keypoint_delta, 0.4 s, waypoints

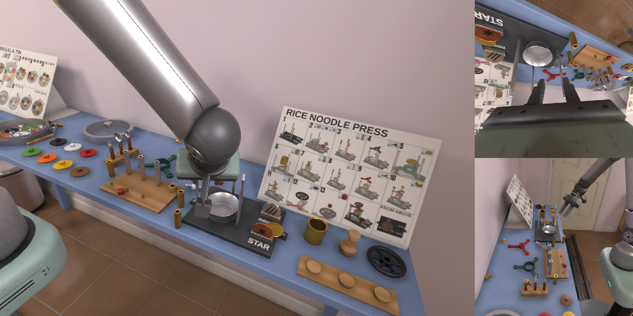R -41 316 426, -9 78 61, -99 -3 -10, 36. Base. Camera 490, 5 51 86, 100 -9 0

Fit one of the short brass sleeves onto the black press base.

R447594510460483523466486495
